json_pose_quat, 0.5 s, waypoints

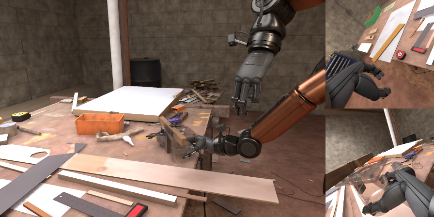R 668 23 823, 83 44 -34, 47 -88 1, 71, tips 13 -3 104, 17 81 105, 4 80 105, -11 79 102. L 493 213 1036, -4 -13 -99, -36 -92 14, 30, tips 13 -18 104, 20 -61 105, 6 -61 105, -9 -34 55. Camera 531 718 1175, 26 -92 -28, -96 -27 -1
{"right": {"position": [0.668, 0.023, 0.823], "rotation": [0.135, -0.793, -0.201, -0.560], "gripper": 0.071, "thumb": [0.013, -0.003, 0.104], "index": [0.017, 0.081, 0.105], "middle": [0.004, 0.080, 0.105], "ring": [-0.011, 0.079, 0.102]}, "left": {"position": [0.493, 0.213, 1.036], "rotation": [0.069, 0.980, -0.184, -0.007], "gripper": 0.030, "thumb": [0.013, -0.018, 0.104], "index": [0.020, -0.061, 0.105], "middle": [0.006, -0.061, 0.105], "ring": [-0.009, -0.034, 0.055]}}

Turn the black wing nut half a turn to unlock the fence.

{"right": {"position": [0.723, -0.005, 0.780], "rotation": [0.074, -0.811, -0.115, -0.569], "gripper": 0.056, "thumb": [0.015, 0.035, 0.101], "index": [0.018, 0.056, 0.105], "middle": [0.004, 0.070, 0.104], "ring": [-0.010, 0.074, 0.103]}, "left": {"position": [0.494, 0.213, 1.036], "rotation": [0.069, 0.981, -0.183, -0.009], "gripper": 0.031, "middle": [0.005, -0.061, 0.105], "ring": [-0.009, -0.034, 0.056]}}
